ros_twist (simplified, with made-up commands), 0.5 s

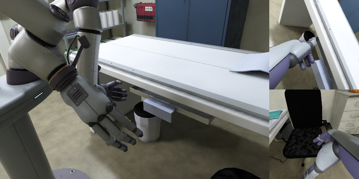R 571 -61 851, 32 50 -80, 74 -66 -12, 106, tips 16 -12 136, 28 115 137, 6 116 138, -18 116 134. L 455 267 721, 85 43 -30, 52 -68 52, 0, tips 63 -109 86, 24 -54 106, 5 -55 111, -12 -52 107. Camera 744 -391 1133, -33 81 -48, 94 34 -7

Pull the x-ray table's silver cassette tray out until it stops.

right_twist: {linear: {x: 0.000, y: 0.000, z: 0.000}, angular: {x: 0.00, y: 0.00, z: 0.00}}
right_gripper: {position: 0.106}
right_thumb: {thumb_x: 0.000, thumb_y: 0.000, thumb_z: 0.000}
right_index: {index_x: 0.000, index_y: 0.000, index_z: 0.000}
right_middle: {middle_x: 0.000, middle_y: 0.000, middle_z: 0.000}
right_ring: {ring_x: 0.000, ring_y: 0.000, ring_z: 0.000}
left_twist: {linear: {x: 0.081, y: -0.079, z: -0.135}, angular: {x: -0.41, y: -1.37, z: 0.88}}
left_gripper: {position: 0.000}
left_thumb: {thumb_x: 0.019, thumb_y: 0.009, thumb_z: 0.005}
left_index: {index_x: 0.000, index_y: 0.001, index_z: 0.002}
left_middle: {middle_x: 0.000, middle_y: 0.003, middle_z: -0.001}
left_ring: {ring_x: 0.000, ring_y: 0.005, ring_z: -0.002}
